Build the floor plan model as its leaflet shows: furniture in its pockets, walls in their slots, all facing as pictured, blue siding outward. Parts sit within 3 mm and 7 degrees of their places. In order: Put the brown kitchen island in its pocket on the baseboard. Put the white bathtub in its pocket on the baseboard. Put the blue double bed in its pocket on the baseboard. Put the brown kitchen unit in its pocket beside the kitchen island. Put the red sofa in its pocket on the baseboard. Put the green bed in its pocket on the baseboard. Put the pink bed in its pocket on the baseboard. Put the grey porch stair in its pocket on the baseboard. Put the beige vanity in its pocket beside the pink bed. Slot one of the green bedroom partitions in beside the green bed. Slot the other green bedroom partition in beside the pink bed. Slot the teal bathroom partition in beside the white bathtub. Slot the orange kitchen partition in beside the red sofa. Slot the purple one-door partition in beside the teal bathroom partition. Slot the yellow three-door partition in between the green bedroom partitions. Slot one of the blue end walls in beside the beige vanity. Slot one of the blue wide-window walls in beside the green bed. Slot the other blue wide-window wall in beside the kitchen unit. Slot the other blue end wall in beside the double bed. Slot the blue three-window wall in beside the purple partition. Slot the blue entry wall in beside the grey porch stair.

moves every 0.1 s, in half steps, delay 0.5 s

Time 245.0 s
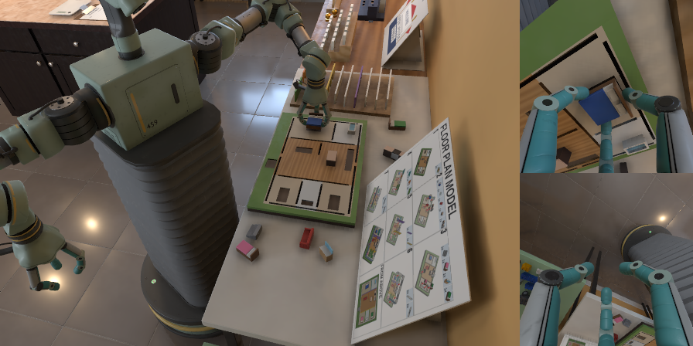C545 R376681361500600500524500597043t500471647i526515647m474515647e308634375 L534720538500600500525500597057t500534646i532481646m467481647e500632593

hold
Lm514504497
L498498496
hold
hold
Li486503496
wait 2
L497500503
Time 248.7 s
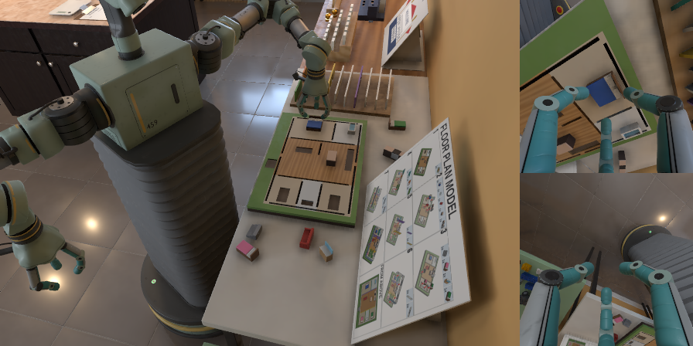C545 R376681361500600500524500597043t500471647i526515647m474515647e308634375 L534709538500600500525500597054t500535646i530482647m469482647e497630595

Lt500497499i498502499m503502499 B500501500
Lt500499501i500500501m500500501 B498509500
Lt500498499i497502499m503502499 B495523500
Lt500501501i501500501m499499501 B492539499
B490548499
B489551499
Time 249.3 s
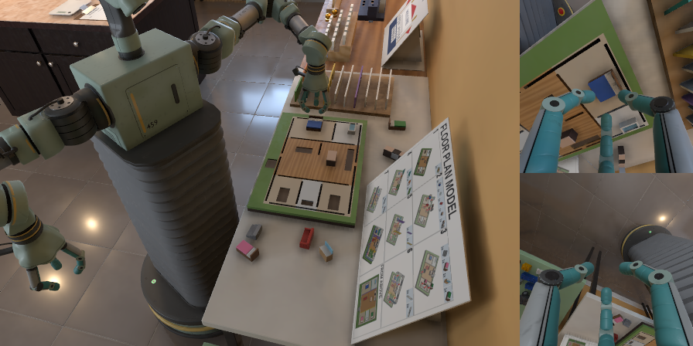C545 R376681361500600500524500597043t500471647i526515647m474515647e308634375 L534706538500600500525500597038t500528646i523486646m477487646e497629595

B490544500
B493531500
hold
hold
hold
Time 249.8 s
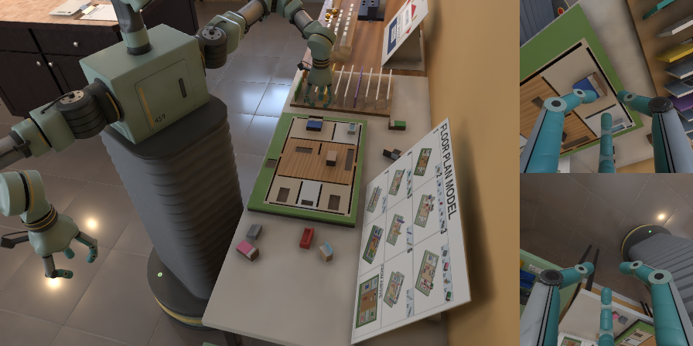C545 R382682372501600500525499597043t500470647i526515647m474515647e315634386 L541706549501600501525499597037t500527647i523487646m477487646e504629606

hold
hold
hold
hold
hold
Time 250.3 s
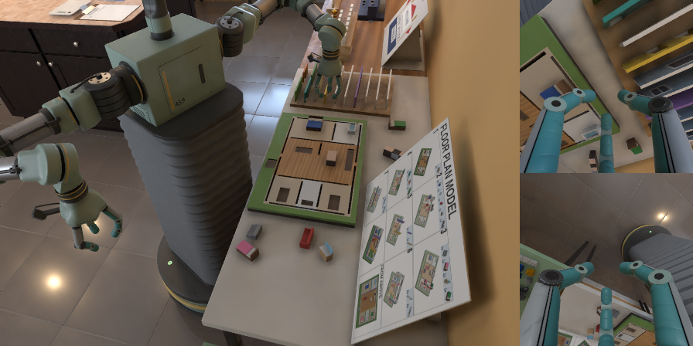C545 R390681384500600500524500597043t500470647i526515647m474515647e321634398 L548706561500600500525500597038t500528647i523487646m477486647e511629617

hold
L499496494
L513498479500502500500
L530500460500506500500
L553502428500512500500
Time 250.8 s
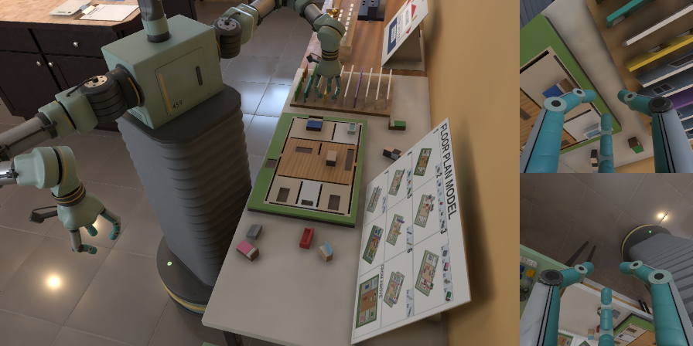C545 R390681384500600500524500597043t500470647i526515647m474515647e321634397 L548706561500600500525500597038t500528647i523487646m477486647e511629617

L570504406500516500500
L581506387500520500500
L586506383500522500500
L587504380500524500500
L587502380499524498500
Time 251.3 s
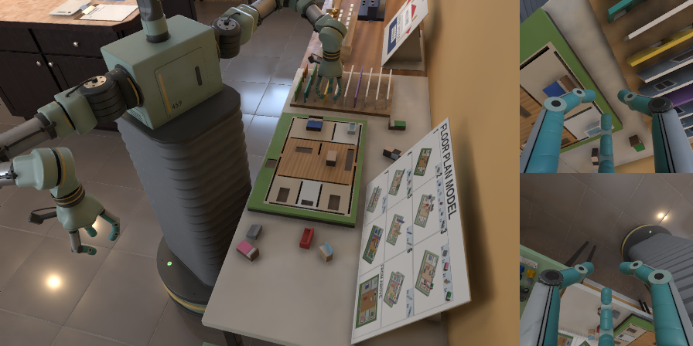C545 R389681383500600500524500597043t500470647i526515647m474515647e322634397 L550706557500600500526500596038t500528647i523487646m477486647e514630615

L586502379499526498500e577526372
L589504380499526498500
L589504380499526498500
L587506380499522498500
L582508385499520498500
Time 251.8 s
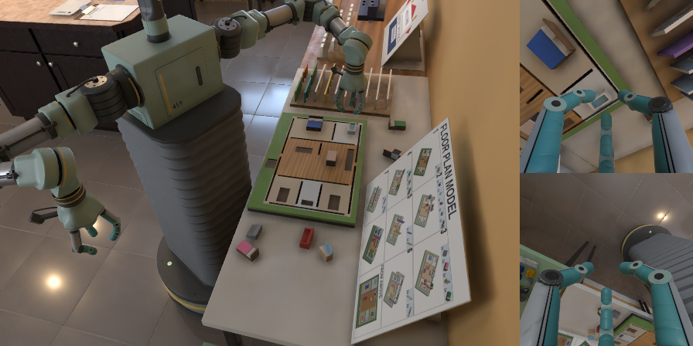C545 R390681383500600500524500597043t500470647i526515647m474515647e322634397 L568708535499600501540500592038t500528647i523487646m477486647e534638596

L577510393499518498500
L563516415499516498500
L545518439
L525514467501506497500
hold
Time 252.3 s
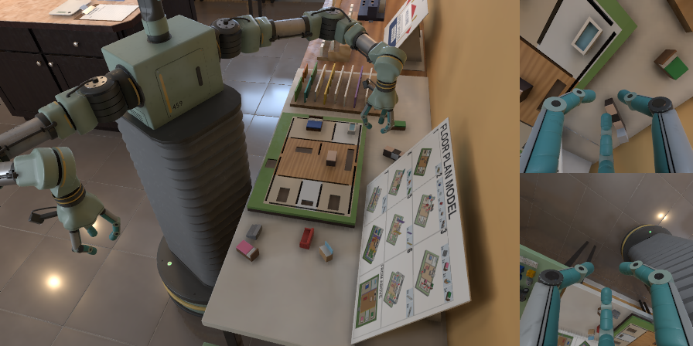C545 R390681383500600500524500597043t500470647i526515647m474515647e321634398 L587709508499600500556500583038t500528647i523487646m477486647e549643567

hold
L500498504
hold
hold
hold
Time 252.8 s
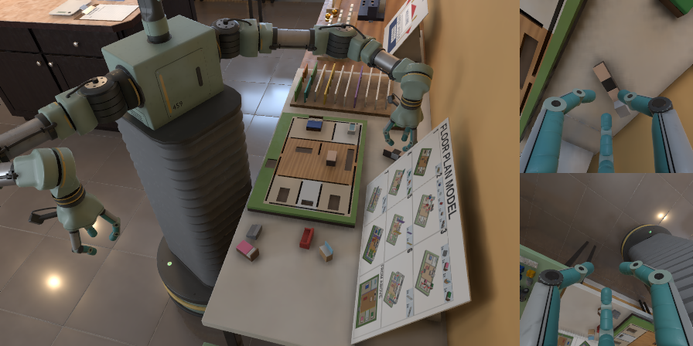C545 R390681383500600500524500597043t500470647i526515647m474515647e321634398 L600713490499600500565500576038t500528647i523487646m477486647e552646542

L498498501
hold
L497498503
hold
hold
hold
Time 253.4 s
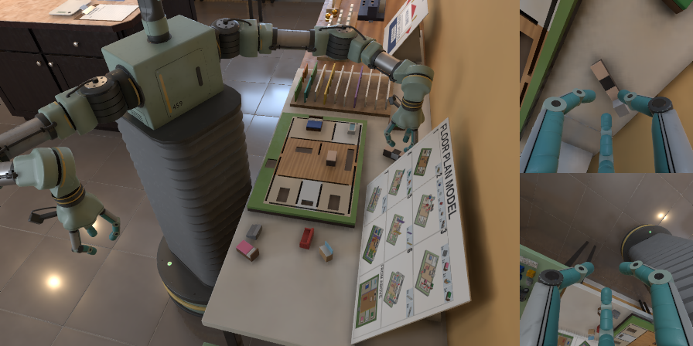C545 R389681383500600500524500597043t500470647i526515647m474515647e321634398 L600713490500600501565500576038t500528647i523487646m477486647e552646541

L500516504
L501534506
L501554506
L500558504498498501500t500495499i497501500m504502500
L500554504t500494499i496502500m504503500
L497542503t500494500i496502500m505503500
L496524502t500496500i496502500
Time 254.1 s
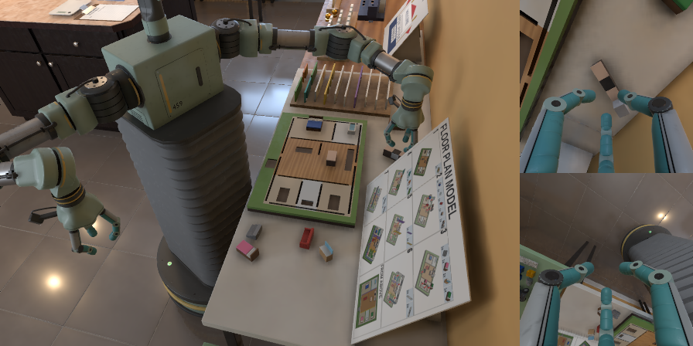C545 R390681383500600500524500597043t500470647i526515647m474515647e321634398 L600713490500600501565500576038t500528647i523487646m477486647e552646542

Lt500497499i497502499m503503499
Lt500494497i494504497m506505497
Lt500491495i492506495m509507494
Lt500491496i493506496m508507495
L499498503t500489496i494507497
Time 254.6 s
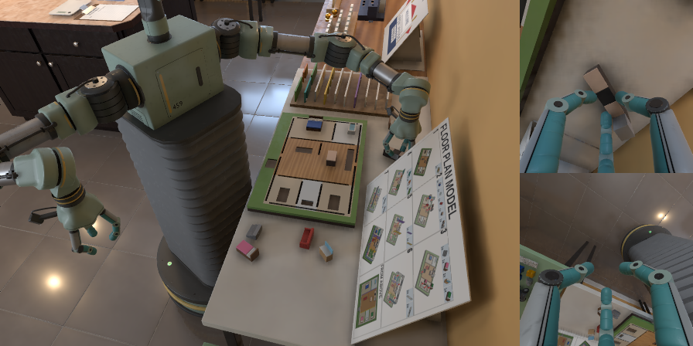C545 R390681383500600500524500597043t500470647i526515647m474515647e321634398 L601725491499600500564500577031t500523647i520488647m480488647e551652540

Lt500490496i497507498m504507498
Lt500490497
hold
Li498508498m503508498
hold
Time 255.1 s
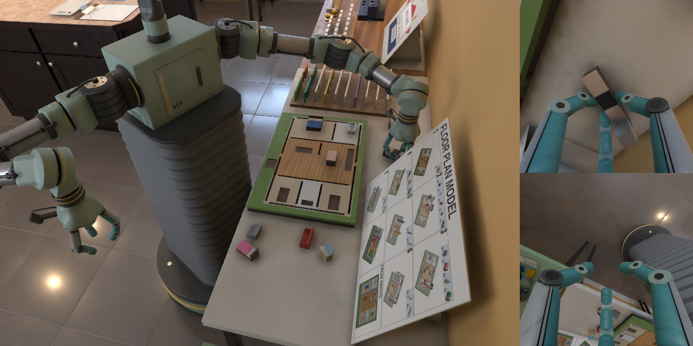C545 R390681383500600500524500597043t500470647i526515647m474515647e321634398 L601727491500600500564500577024t500523646i515489644m486489644e551653540

L499496503
L499490503t500489495i499507498m501508498
L496480502500502500500t500490496i494505497m506505496
L479466496500520500500
L459456492499538498500
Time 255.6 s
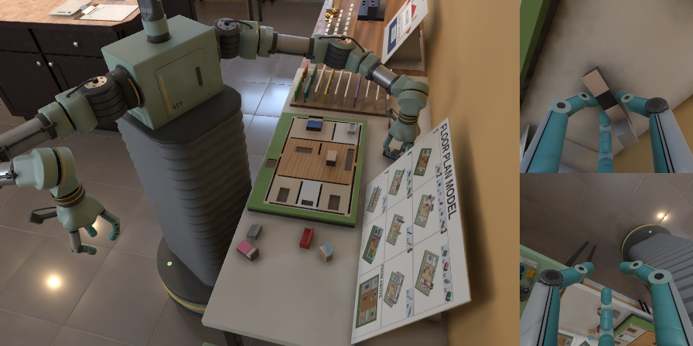C545 R389681383500600500524500597043t500470647i526515647m474515647e321634398 L601727491500600500564500577023t500523647i515490645m486490645e551653540

L432458489501556497500
L415466492501566497500
L403478493502570499500
L401482498500570500500
L398486502502570499500
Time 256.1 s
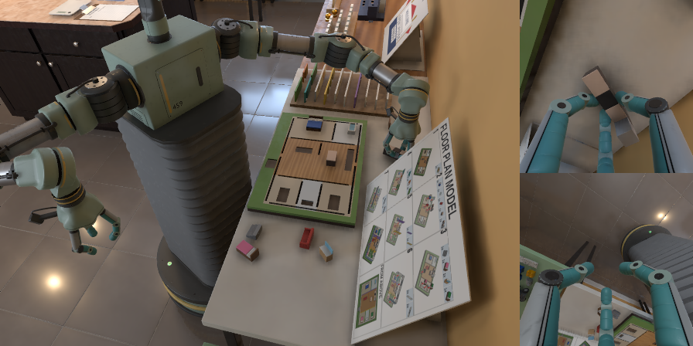C545 R390681383500600500524500597043t500470647i526515647m474515647e321634398 L600724491500600500566500575022t500523647i514490644m487490644e552652541

L399486505501570497500
L399488505502570499500
L402490506502568499500
L416496507502560499500
L433504506502550499500
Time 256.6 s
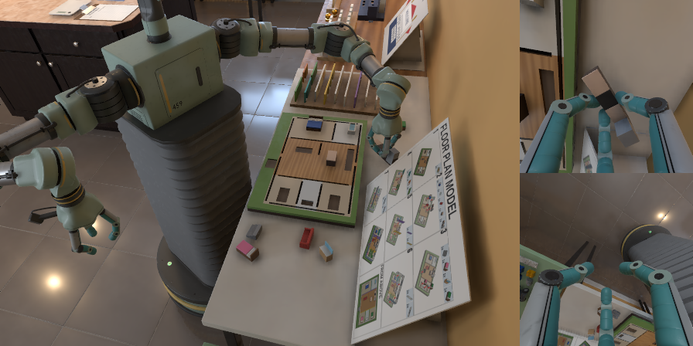C545 R389681383500600500524500597043t500470647i526515647m474515647e321634398 L583718489502600500593498537021t500523647i513490644m488490643e552647551

L460510504500530500500
L481512502
L496508502
hold
hold
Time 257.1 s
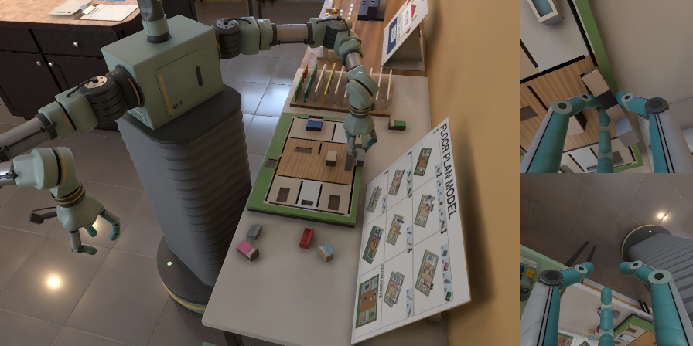C545 R389681383500600500524500597043t500470647i526515647m474515647e321634398 L562716490504600500599496487021t500523647i513490644m489490643e551645558

hold
L499504503498500496500
L497508503498498490500
L497512503
L497512503
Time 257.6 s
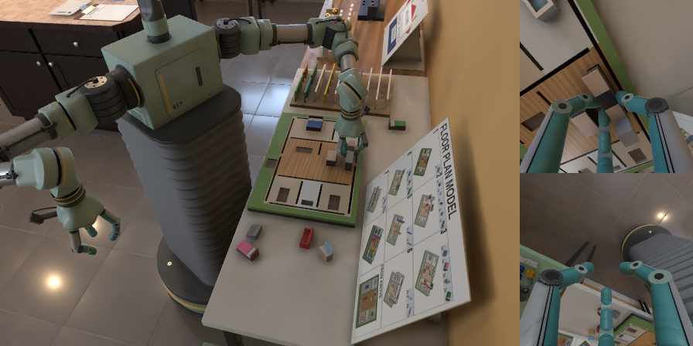C545 R390681383500600500524500597043t500470647i526515647m474515647e321634398 L557718490504600500596496474021t500523647i513490644m489490643e550646559

L499512503
L498510501t500492497i497504498m503504498
Lt500497499i499501499m501501499
Lt500501500i501500500m499500500
Lt500502500i502499500m498499500
Lt500503500i503499500m496499500
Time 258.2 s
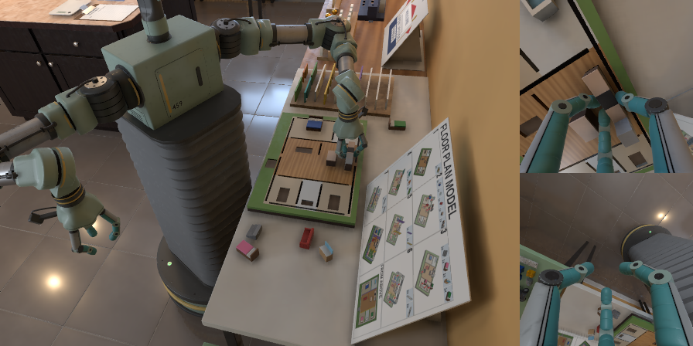C545 R389681383500600500524500597043t500470647i526515647m474515647e321634398 L557720490508600499596492475021t500523647i513490644m489490643e550647559

Lt500504500i504498501m495498501
Lt500508500i511496502m488496502
Lt500506500i511496502m489496503
Li510497501m490497502
Lt500500499i506498501
Lm497499501
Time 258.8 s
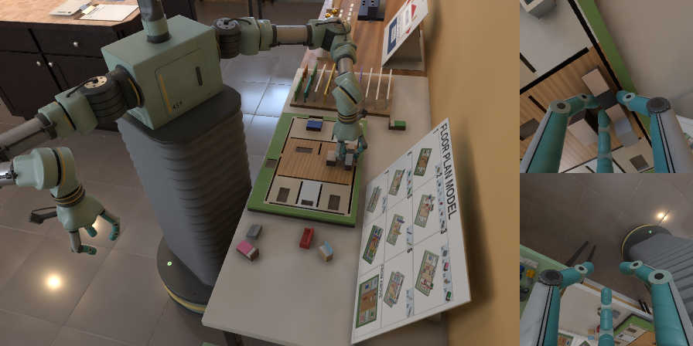C545 R389681383500600500524500597043t500470647i526515647m474515647e321634398 L557722490508600499596492475025t500526647i514489644m487488643e550648559

hold
Lm499500500
Lm499500500
hold
hold
